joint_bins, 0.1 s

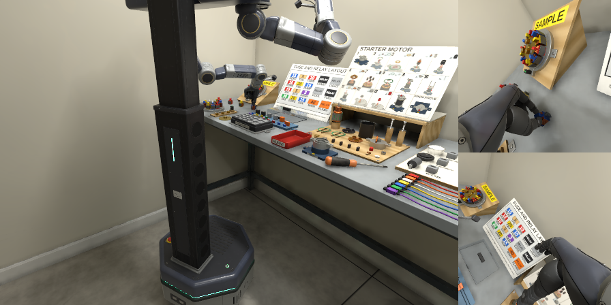R joints 73 77 -49 103 70 -98 17, 462 -373 1237, 0 0 -100, 100 0 0, 96, tips 15 -12 123, 21 106 124, 4 106 125, -13 107 122, -28 104 102. L joints -21 48 -37 44 -14 -88 94, 588 8 903, 4 5 -100, -68 -73 -7, 0, tips 15 -37 124, 16 -55 125, 6 -43 72, -10 -40 64, -21 -39 58. Torso joints 700. Base. Camera -862 -655 1267, 79 46 -40, 50 -87 -1

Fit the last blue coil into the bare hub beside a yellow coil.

128 128 128 128 128 128 128 255 128 128 128 128 128 128 128 128 128 128 128 128 128 128 128 131 129 125 134 130 122 125 0 128 128 128 128 128 128 128 128 127 128 128 127 128 128 128 128 128 128 128
